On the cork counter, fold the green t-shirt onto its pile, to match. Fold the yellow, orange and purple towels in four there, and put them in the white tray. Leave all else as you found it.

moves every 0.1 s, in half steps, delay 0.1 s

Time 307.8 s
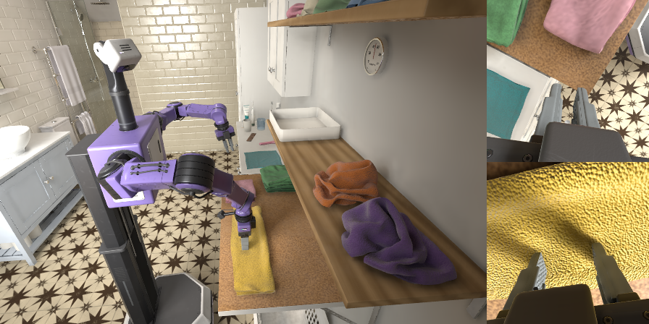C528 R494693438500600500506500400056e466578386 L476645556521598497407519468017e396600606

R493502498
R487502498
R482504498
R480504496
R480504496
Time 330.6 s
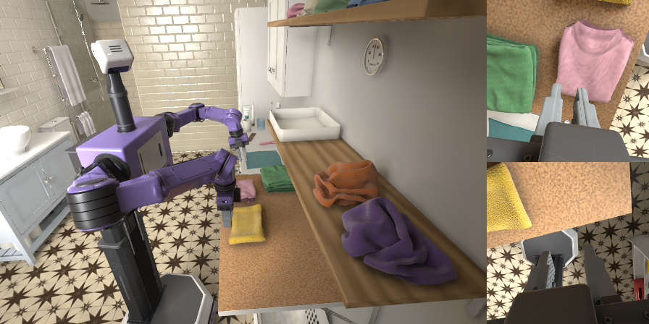C528 R481640410500600500499500400036e424573351 L494645528519598492402519492017e430601597

hold
hold
hold
L500498497
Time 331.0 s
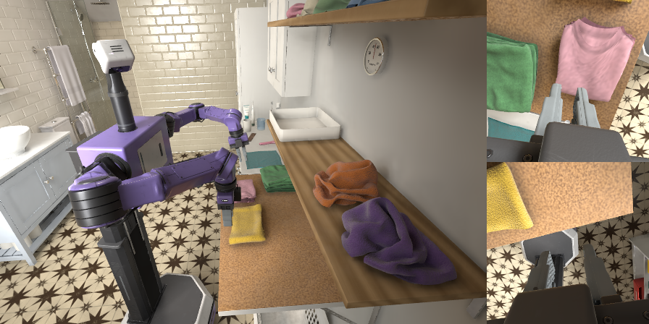C528 R482640412500600500499500400036e425573351 L494645529519598492402519492017e429600597

hold
hold
hold
R503490497500496497524 L499504484501506501540
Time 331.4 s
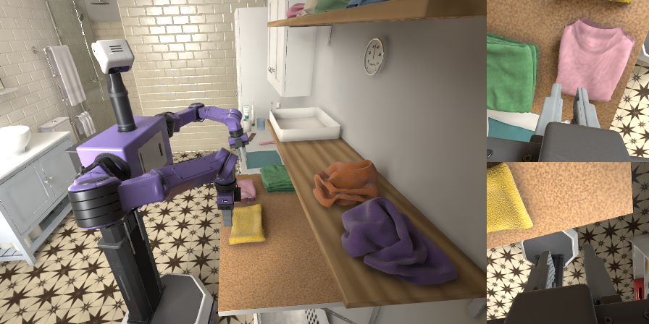C528 R482640412500600500499500400036e425573351 L494645529519598492402519492017e429600597

R506478495499492493500 L498508464504514504540
R510464493498486489500 L496514439505524509530
R512454492496482487500 L497518425508530512500
R515448489495478486500 L497522416509534513500
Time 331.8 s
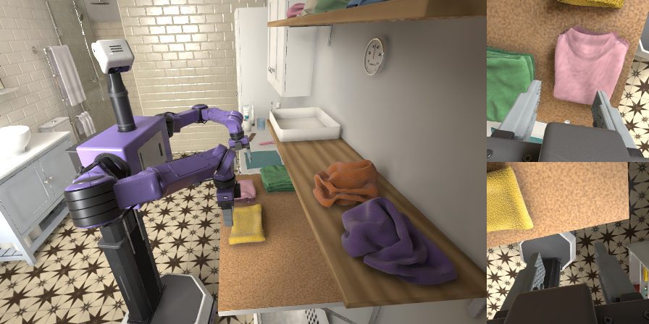C528 R483635411506600499506499400060e423571351 L493647520514599493401514504062e438602592

R515446489495478486500 L496522415511534512500
R516446491497478484500e485496492 L495522413508534512500
R515448492497478484500e485500492 L496520415508534512500
R513446491497478484500e485500492 L496520415508536512500
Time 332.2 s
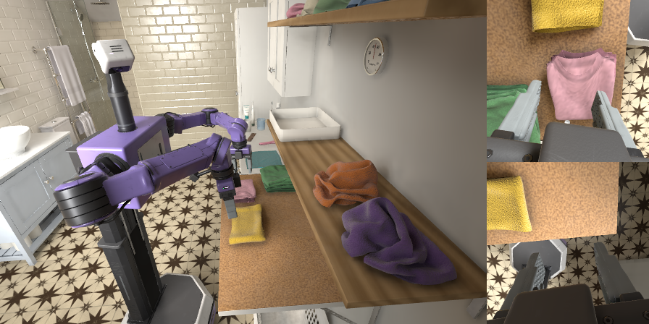C528 R486625409515599498520495402060e420570349 L493651505505600497404506526062e452604581

R513446491497480484500 L496520415508536512500
R516446491497480484500 L496520415508536512500
R515448492497480484500 L496520415508534512500
R515446492495478483500 L497520416508534512500
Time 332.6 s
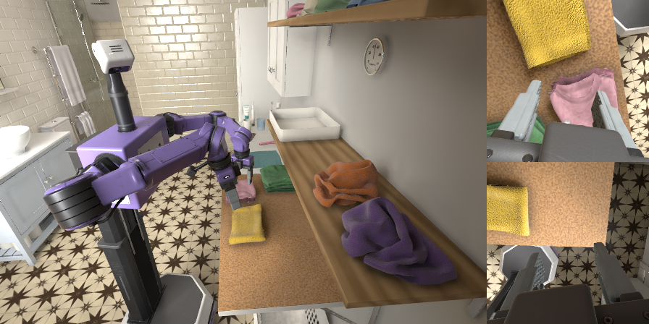C528 R488617408524597499530491405060e417570348 L492654492498600501410498544062e460605570

R515444492495478483500 L497520416508534512500
R515446492495478486500 L497520416508534512500
R515446492495480486500 L496520418509534510500
R515446492497480484500e492504494 L498522423508534509500
